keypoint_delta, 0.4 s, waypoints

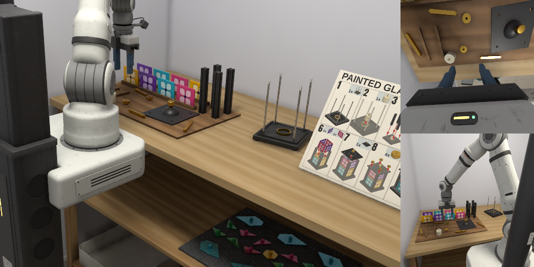R -238 478 1661, 1 100 -1, 74 -1 -67, 56. Base. Camera 626, 2 39 92, 100 -6 0

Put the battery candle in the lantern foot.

R447559536498500502497502501 B500500500
